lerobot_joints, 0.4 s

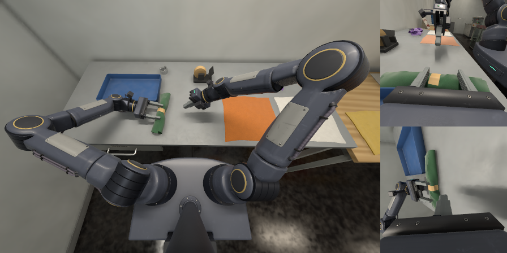R joints 1 36 14 111 39 30 -18, 440 22 933, 7 74 -67, -6 -67 -74, 0. L joints 61 60 51 97 8 65 62, 425 168 903, -9 -97 -24, -100 9 0, 70. Torso joints 495. Base. Head 0 63. Camera 36 1 1489, 45 0 -89, 0 -100 0
{"right_j1.pos": 0.9, "right_j2.pos": 36.3, "right_j3.pos": 14.5, "right_j4.pos": 111.0, "right_j5.pos": 38.6, "right_j6.pos": 29.7, "right_j7.pos": -18.4, "right_grip.pos": 0, "left_j1.pos": 61.2, "left_j2.pos": 60.1, "left_j3.pos": 50.5, "left_j4.pos": 96.7, "left_j5.pos": 7.7, "left_j6.pos": 65.1, "left_j7.pos": 62.4, "left_grip.pos": 64, "t1.pos": 495.3, "forward.pos": 0.0, "left.pos": 0.0, "turn_left.pos": 0.0, "pan.pos": -0.1, "tilt.pos": 63.0}

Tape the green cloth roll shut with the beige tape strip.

{"right_j1.pos": 0.9, "right_j2.pos": 36.2, "right_j3.pos": 14.5, "right_j4.pos": 111.1, "right_j5.pos": 38.6, "right_j6.pos": 29.8, "right_j7.pos": -18.4, "right_grip.pos": 0, "left_j1.pos": 60.6, "left_j2.pos": 60.3, "left_j3.pos": 50.4, "left_j4.pos": 97.7, "left_j5.pos": 8.0, "left_j6.pos": 63.5, "left_j7.pos": 62.4, "left_grip.pos": 64, "t1.pos": 495.3, "forward.pos": 0.1, "left.pos": 0.0, "turn_left.pos": 0.0, "pan.pos": -0.1, "tilt.pos": 63.0}
